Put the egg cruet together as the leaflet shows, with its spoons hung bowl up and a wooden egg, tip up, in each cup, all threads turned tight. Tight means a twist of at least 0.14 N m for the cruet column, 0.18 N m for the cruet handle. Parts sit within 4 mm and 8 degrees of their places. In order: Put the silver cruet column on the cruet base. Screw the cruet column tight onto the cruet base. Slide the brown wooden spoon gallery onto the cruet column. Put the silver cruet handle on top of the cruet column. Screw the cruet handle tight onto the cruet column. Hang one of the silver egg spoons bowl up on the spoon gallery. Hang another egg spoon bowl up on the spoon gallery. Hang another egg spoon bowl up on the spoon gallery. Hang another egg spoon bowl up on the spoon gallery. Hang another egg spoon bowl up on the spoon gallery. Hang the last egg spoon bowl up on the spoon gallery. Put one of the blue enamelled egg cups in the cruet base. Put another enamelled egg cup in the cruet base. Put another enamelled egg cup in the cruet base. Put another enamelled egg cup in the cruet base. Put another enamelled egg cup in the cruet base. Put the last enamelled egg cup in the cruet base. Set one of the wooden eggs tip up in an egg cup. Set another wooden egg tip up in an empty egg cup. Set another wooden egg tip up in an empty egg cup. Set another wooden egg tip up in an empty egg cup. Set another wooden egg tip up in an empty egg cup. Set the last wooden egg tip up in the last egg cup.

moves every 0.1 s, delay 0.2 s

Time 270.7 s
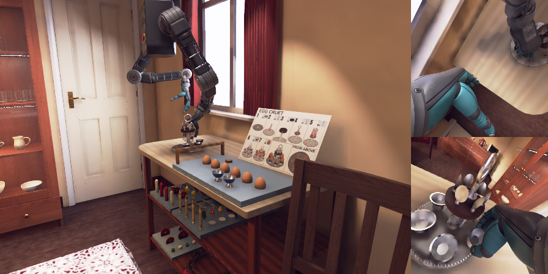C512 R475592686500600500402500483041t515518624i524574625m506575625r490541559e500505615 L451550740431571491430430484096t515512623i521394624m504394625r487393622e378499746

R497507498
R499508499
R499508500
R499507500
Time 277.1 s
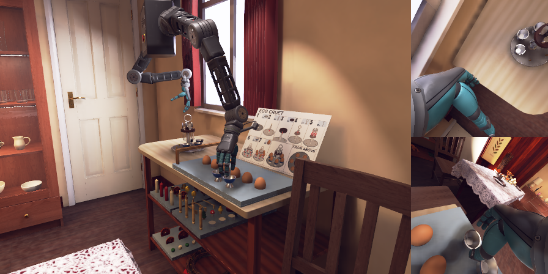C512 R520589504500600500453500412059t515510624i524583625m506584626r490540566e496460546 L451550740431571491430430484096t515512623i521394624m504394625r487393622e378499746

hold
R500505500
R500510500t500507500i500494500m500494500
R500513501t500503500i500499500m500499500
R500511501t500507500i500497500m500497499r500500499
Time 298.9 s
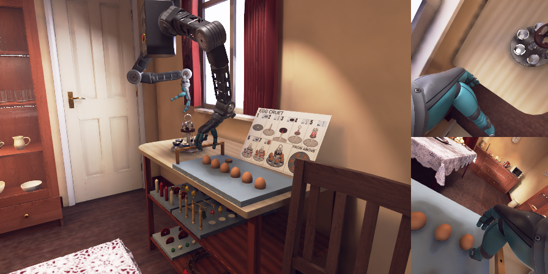C512 R500587579500600500408500461056t515511624i524582625m506582625r490540566e504461551 L451550740431571491430430484096t515512623i521394624m504394625r487393622e378499746

R501503500500500499500
hold
hold
R498503501
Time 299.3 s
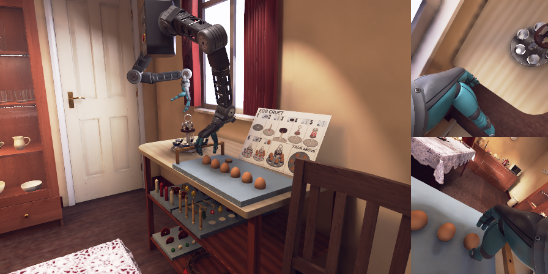C512 R500590578500600500407500462056t515511624i524582625m506582625r490540566e506464553 L451550740431571491430430484096t515512623i521394624m504394625r487393622e378499746

R496508502
R496517501
R498523501t500506500i500494500m500494500
R499520500t500512500i500488500m500488500
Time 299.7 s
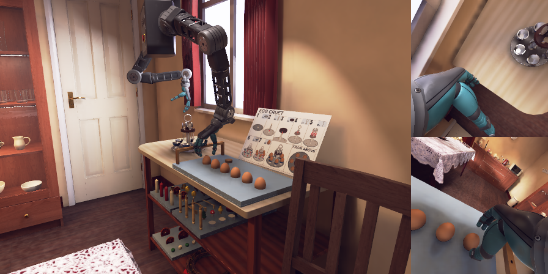C512 R499592578500600500407500462056t515511624i524582625m506582625r490540566e506465554 L451550740431571491430430485096t515512623i521394624m504394625r487393622e378499746

R500513500t500512500i500488500m500488500
R500507500t500503500i500499500m500499500
Rt501505499i500499499m500500499r500500497
hold
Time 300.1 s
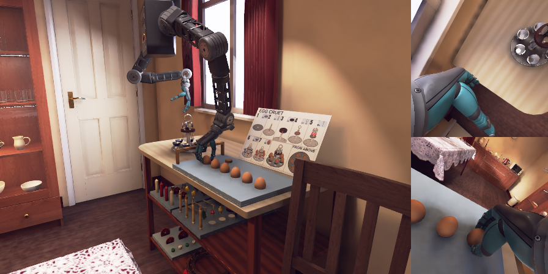C512 R499600578500600500407500462037t515520625i524572626m506572626r490540566e507471558 L451550740431571491430430484096t515512623i521394624m504394625r487393622e378499746

Rt500505499i499496499m500496499r500500497
Ri499496500r500500497
Rr500500497
Rm500498500
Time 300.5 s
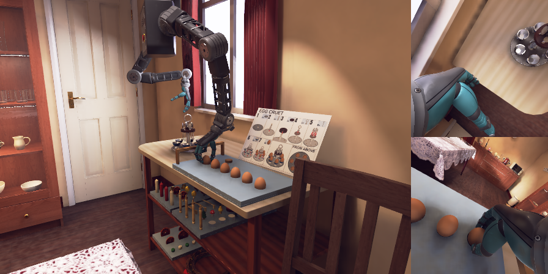C512 R499600578500600500407500462037t515521624i524573625m506573625r490540563e507471559 L451550740431571491430430484096t515512623i521394624m504394625r487393622e378499746

Rr500501498
R500499500
R501494500
R501486501
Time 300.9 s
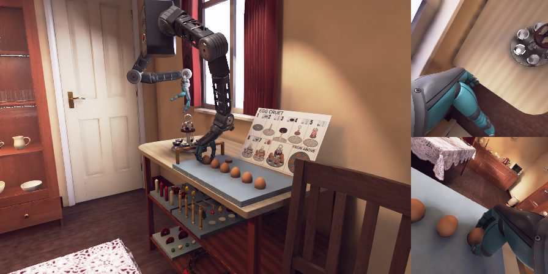C512 R499600578500600500407500462036t515521624i523572626m506572625r490541559e507471559 L451550740431571491430430484096t515512623i521394624m504394625r487393622e378499746

R501473503500502500500
R500462507500503500500
R500456516500504500500
R501456527500505500500
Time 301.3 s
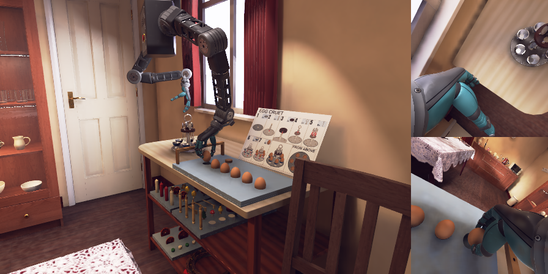C512 R499594579500600500407500463036t515521624i523572626m506572625r490541559e506467555 L451550740431571491430430484096t515512623i521394624m504394625r487393622e378499746

R502464539500506501500
R502474547500506501500
R502487553500506500500e517509517
R501496555500506500500e521515524
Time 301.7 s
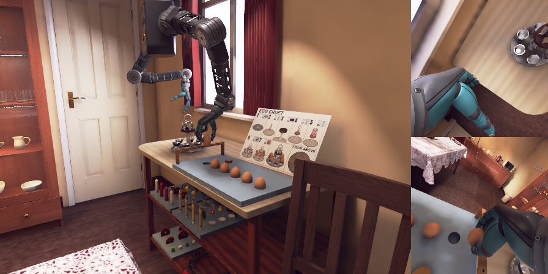C512 R500577589500600500405500469036t515521624i523572626m506572625r490541559e504458550 L451550740431571491430430485096t515512623i521394624m504394625r487393622e378499746

R501502556500506500500e521519529
R501504556500506500500
R501505556500505500500
R501506556501505500500 L500500500
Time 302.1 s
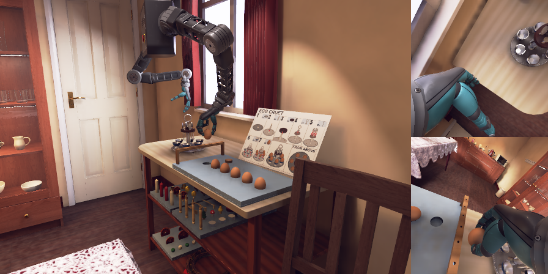C512 R501574614500600499402500479036t515521624i523572626m506572625r490541559e512464559 L451550740431571491430430484096t515512623i521394624m504394625r487393622e378499746

R501506556501506500500
R501506555500506500500
R502505556500506500500
R501505556501506500500
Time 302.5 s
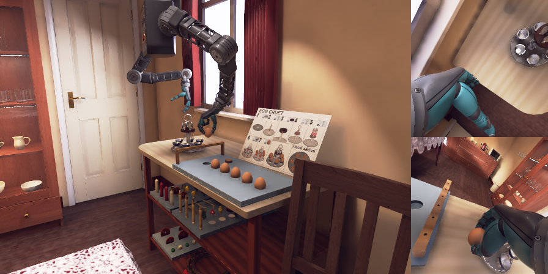C512 R502576637500600500401500487036t515521624i523572626m506572625r490541559e519473573 L451550740431571491430430484096t515512623i521394624m504394625r487393622e378499746

R500506555501506500500e507515542
R498506555500505500500
R494505555500505499500
R487505553500506499500
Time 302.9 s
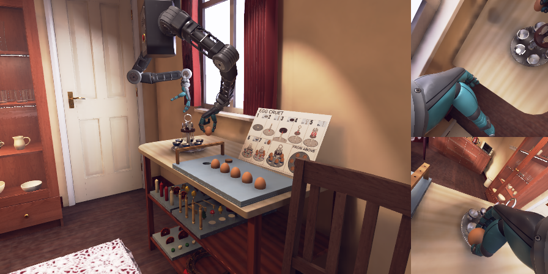C512 R503579661499600500400499495036t515521624i523572626m506572625r490541559e522481590 L451550740430571491430430484096t515512623i521394624m504394625r487393622e378499746

R478506548501506500500
R470506542501506500500
R458506527500505500500
R452506512500505499500
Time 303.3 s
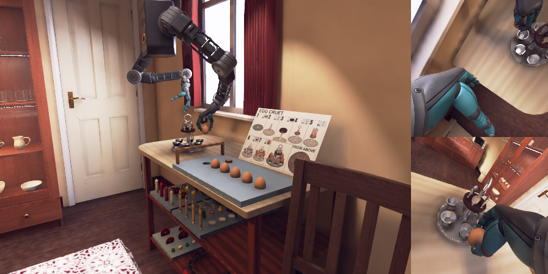C512 R497581682499600500400499503036t515521624i523572626m506572625r490541559e522487608 L451550740431571491430430484096t515512623i521394624m504394625r487393622e378499746

R454511499501505500500
R463515494501505500500
R476516494
R488513498
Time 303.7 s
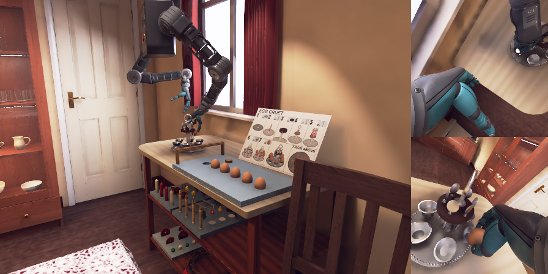C512 R478585687500600500401500510036t515521624i523572626m506572625r490541559e517492613 L451550740431571491430430484096t515512623i521394624m504394625r487393622e378499746

R496508499
hold
hold
hold
